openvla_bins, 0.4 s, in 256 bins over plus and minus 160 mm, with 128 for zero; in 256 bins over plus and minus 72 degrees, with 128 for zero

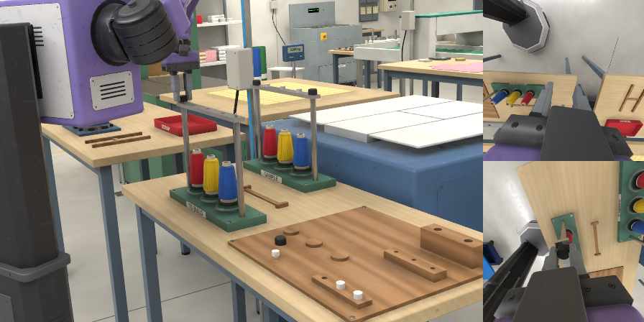R -164 -180 1758, 6 97 24, 91 -15 39, 24. L -463 -243 1753, 6 97 25, -36 -21 91, 41. Base. Camera 534, -6 -97 -25

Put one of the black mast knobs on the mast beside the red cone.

128 128 128 133 207 148 0 128 128 128 128 128 128 110 128 128 128
